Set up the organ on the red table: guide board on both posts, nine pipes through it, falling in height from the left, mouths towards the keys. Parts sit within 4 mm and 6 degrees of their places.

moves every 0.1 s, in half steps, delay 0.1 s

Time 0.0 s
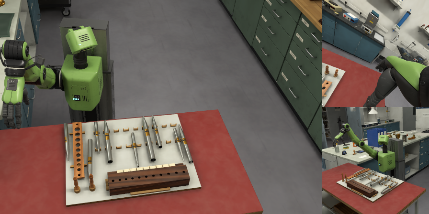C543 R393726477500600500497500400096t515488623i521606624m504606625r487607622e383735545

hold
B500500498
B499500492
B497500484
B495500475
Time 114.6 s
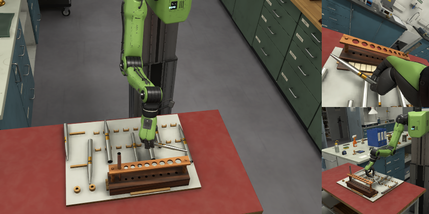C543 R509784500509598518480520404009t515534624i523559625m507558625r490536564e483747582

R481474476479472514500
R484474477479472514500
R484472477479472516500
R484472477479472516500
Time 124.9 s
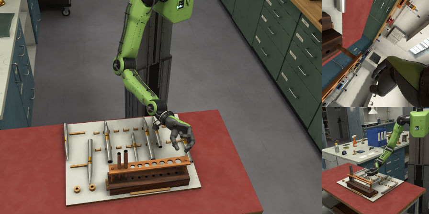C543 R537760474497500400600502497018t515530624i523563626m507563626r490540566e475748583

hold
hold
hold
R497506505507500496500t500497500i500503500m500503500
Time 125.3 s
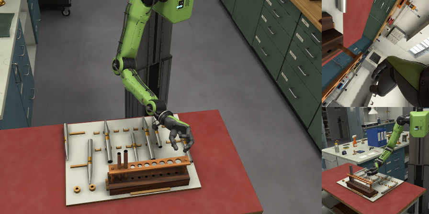C543 R536760474496500400600502496018t515530624i523563626m507563626r490540566e474748583

R492510508515502492500
R489514513521504486500
R486518518527504483500
R485520522530506480500
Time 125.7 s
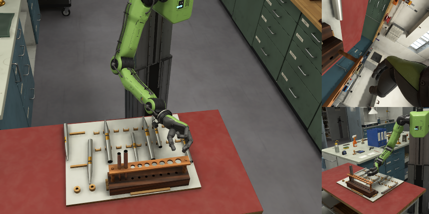C543 R534763476495512401600495494024t515527624i523566626m507566626r490540566e472747584

R486520524530508480500
R485520522530508480500
R485520522530510480500
R485520520530512480500
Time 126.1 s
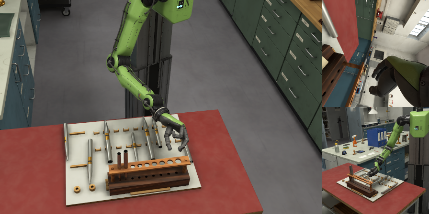C543 R531768481493535406598482487024t515527624i523566626m507566626r490540566e468747586

R484520519530512480500
R484520517529514482500
R484520517529516482500
R483522515529516482500
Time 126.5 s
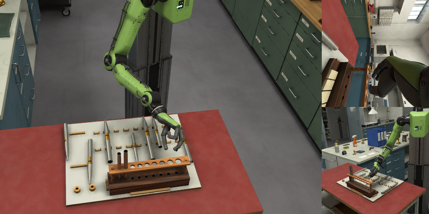C543 R528773485491555417592473472024t515527624i523566626m507566626r490540566e464746588

R483522513527518483500
R482522511527520483500
R480522511527522483500
R480520509525522483500
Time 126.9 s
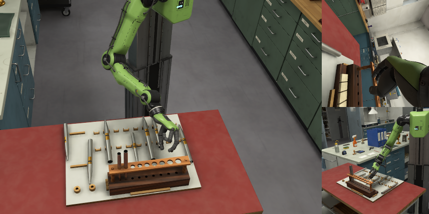C543 R524779489489572431583468454024t515527624i523566626m507566626r490540566e462745588

R480520509525524483500
R479520507523524486500
R479518507523526486500
R479516507523526486500
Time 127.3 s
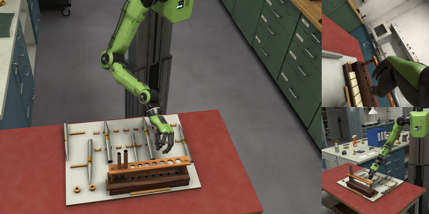C543 R519783491488584447570469435024t515527624i523566626m507566626r490540566e461744588

R479516507521528486500
R479514507519528487500
R479512507519528487500
R480512509519530487500
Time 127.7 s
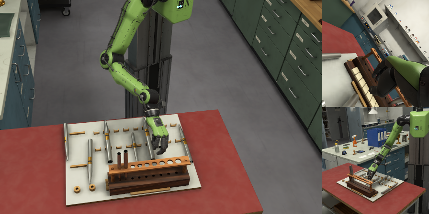C543 R515787493488592463552474418024t515527624i523566626m507566626r490540566e460744587

R480510509517530487500
R479508507515532488500
R479508507515532488500
R480508509516532490500
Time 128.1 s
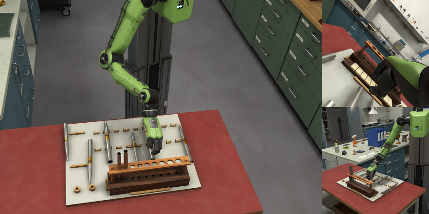C543 R511789496490597476532480407024t515527624i523566626m507566626r490540566e460743586

R480506511514532490500
R480504511512534489500
R481504513512534489500
R481504515512534491500
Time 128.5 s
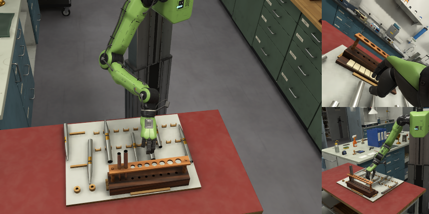C543 R507791498494599488507488401024t515527624i523566626m507566626r490540566e459743586

R481504515510534491500
R483502515510534491500
R484504517508536492500
R484504517508536492500
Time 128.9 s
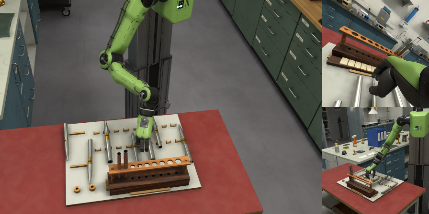C543 R503792502501600497478497402024t515527624i523566626m507566626r490540566e459743585

R482504519508536492500
R484504519507536494500
R482504519507536494500
R482504519507536494500
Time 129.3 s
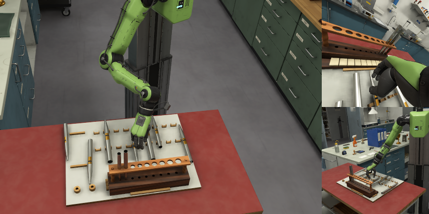C543 R499793506506600502453505412024t515527624i523566626m507566626r490540566e460743585

R483506521505536495500
R485508522505536497500
R483508523505536497500
R485506522506536499500
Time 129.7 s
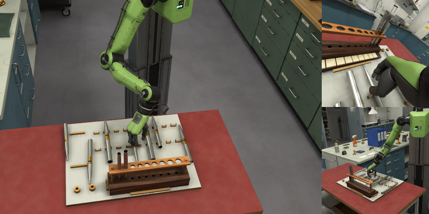C543 R496794511511599503432510428024t515527624i523566626m507566626r490540566e460743586

R483508523504538499500
R483510523504538499500
R484512525504538501500
R486510526504536501500
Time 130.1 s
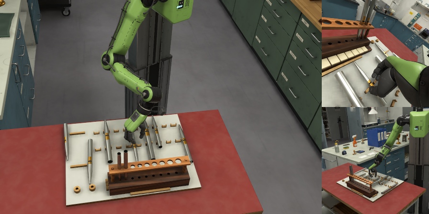C543 R493796516513599503415513450024t515527624i523566626m507566626r490540566e462744586

R486510524502534501500
R487512522503530503500
R488512519503526503500
R492512517502522501500
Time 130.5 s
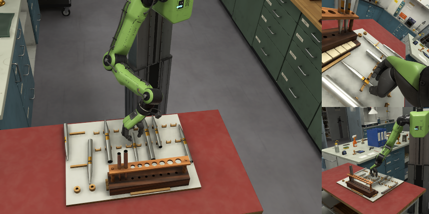C543 R490798520512599502406512469024t515527624i523566626m507566626r490540566e463745587

R495510512502516501500
R498506507
R499502502500502500500
hold
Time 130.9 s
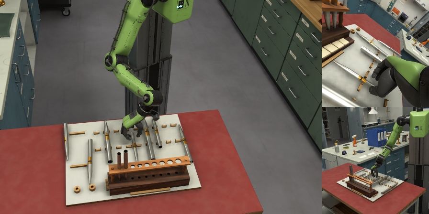C543 R489800523511599502402512481024t515527624i523566626m507566626r490540566e465746587

hold
hold
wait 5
R500512500
R500524500501500498500
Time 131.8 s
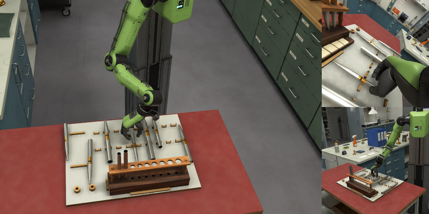C543 R489801523511599502402512481024t515527624i523566626m507566626r490540566e465746588

R500528502
R500528502501502498500
R500522502
R502516500500500498500
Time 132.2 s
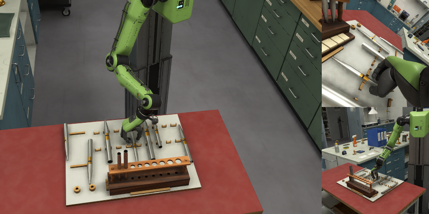C543 R489807523513599503403513482024t515527624i523566626m507566626r490540566e466747588

hold
hold
Rt500504500i501496500m500495500
R500502500t500505500i500495500m500494500
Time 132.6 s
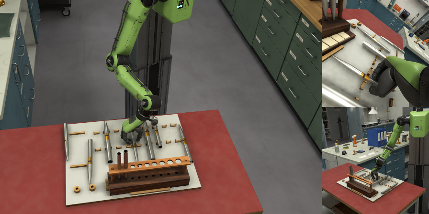C543 R489808523514599502403514482024t515527624i523566625m507566626r490540566e466747589

Rt500505500i500494500m500494500
Rt500504500i500494499m500494499
Rt500499500i500494499m500496499
Ri500494500m499499499
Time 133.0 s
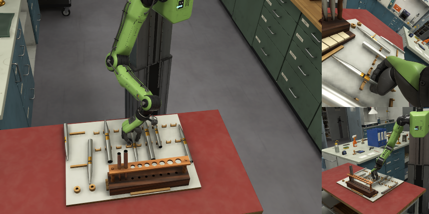C543 R488808523514599502403514482014t515531624i524561626m507560626r490540566e466747589

Rt500506499i500499500m499497499
Rt501516496i499497498m499495498r500501498
Rt502523492i498493496m500491496r500500497
Rt502522492i498491496m500490495r500500497
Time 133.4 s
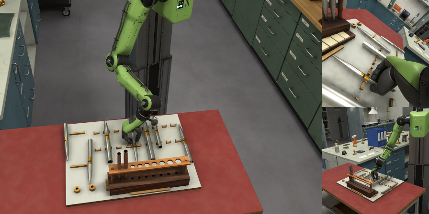C543 R489808523514599502403514482011t515532624i524559625m506559625r490540564e466747589

Ri498490496m499489495r500500497
Rr500500497
Rr500500497
Ri499490497r500500497
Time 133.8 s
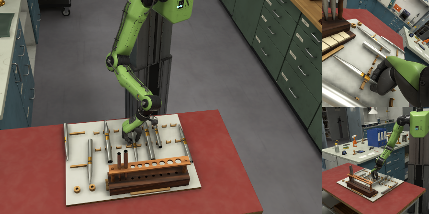C543 R489808523514599502403514482010t515533624i523559625m506558625r490540560e466747589

hold
Rr500498502
hold
hold
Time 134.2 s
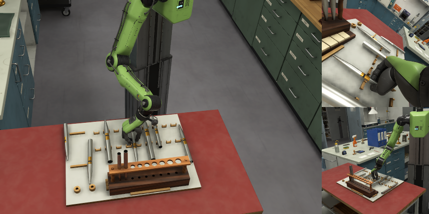C543 R489808523514599502403514482010t515533624i524559625m505558625r490540559e466747589

Rr500498502
Rr500498502
Rr500498502
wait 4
R500492500
R500482500500500502500
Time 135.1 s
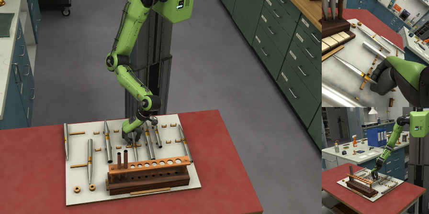C543 R489808523514599502403514482010t515533624i524559625m505558625r490536563e466747589

R500468500499498502500
R500458500499498504500
R500460500
R502468500499500502500
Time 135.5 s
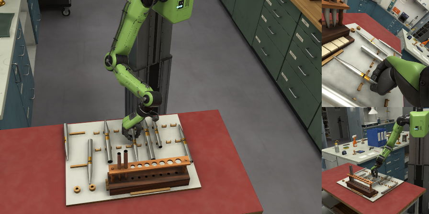C543 R489801523511599502403512481010t515533624i524559625m505558625r490536563e465746588

R500482500
R500492500
hold
hold
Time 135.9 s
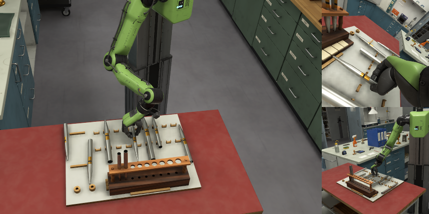C543 R489798523510599501402511481010t515533624i524559625m505558625r490536563e464746587

R500496498500490500500
R499492494500480500500
R498488490498472500500
R498486490498468500500
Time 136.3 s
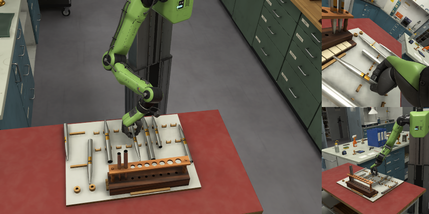C543 R488796522510599502405510472010t515533624i524559625m505558625r490536563e463745587

R499484490496464501500
R501484489496464501500
R501484489497464503500
R502484491497464505500
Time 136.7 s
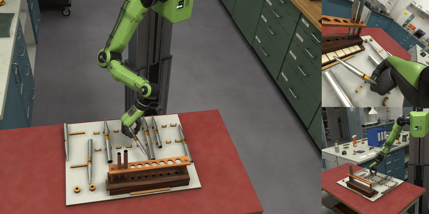C543 R488793520509600502415509448010t515533624i524559625m505558625r490536563e457743589

R504484493497466505500
R504484493497466505500
R505484495497466505500
R507482494495466505500
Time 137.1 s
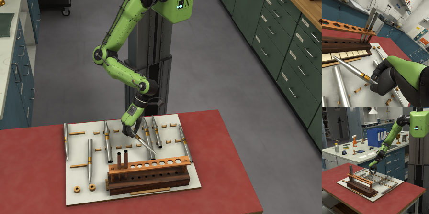C543 R489790518504600502431505428010t515533624i524559625m505558625r490536563e452740589

R507482494495466505500
R507484494495468505500
R505486497498472507500
R508488498497476505500
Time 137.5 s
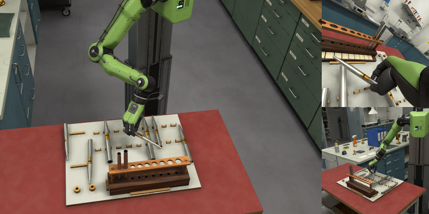C543 R489786517499600500450500413010t515533624i524559625m505558625r490536563e447737590

R506492499499482504500
R504494499499488502500
hold
R500498502500498500500
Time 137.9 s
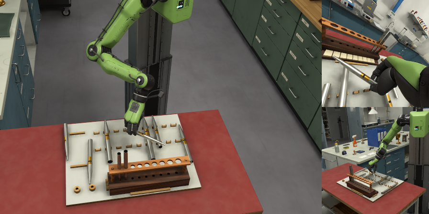C543 R490785516497600498461497408010t515533624i524559625m505558625r490536563e445735590

hold
hold
B500500499
B500500489
B500500471
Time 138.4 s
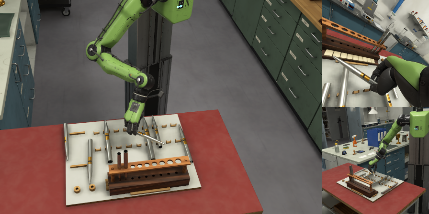C543 R490784517496600499461497408010t515533624i524559625m505558625r490536563e445735590

R498500500 B500500454
B500500447
B500500452
B500500467
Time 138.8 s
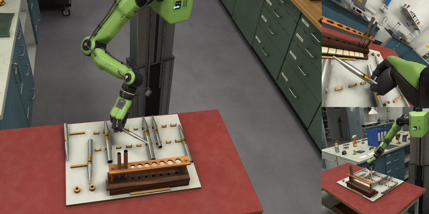C543 R472785522496600499449497414010t515533624i524559625m505558625r490536563e438735598

hold
R505498497
hold
hold
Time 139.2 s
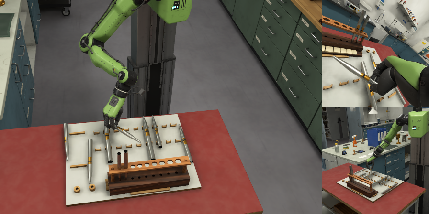C543 R468784523496600499446497416010t515533624i524559625m505558625r490536563e435735603

R499500502
hold
hold
hold
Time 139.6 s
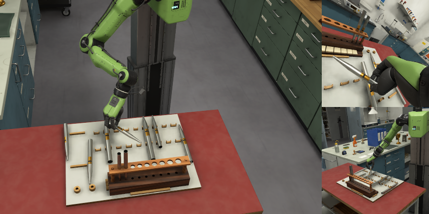C543 R468785524496600499446497416010t515533624i524559625m505558625r490536563e436735603

R504494491499492502500
R506488482497482505500
R509482471496474509500
R512478466495470512500
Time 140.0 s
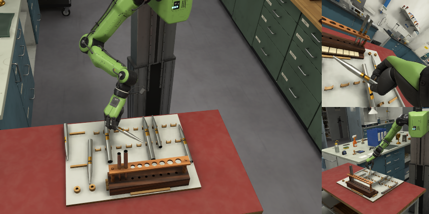C543 R469783521494600498454495412010t515533624i524559625m505558625r490536563e435735602

R513474462493468512500
R515474461493466512500
R515474463493466514500
R513474464491466515500
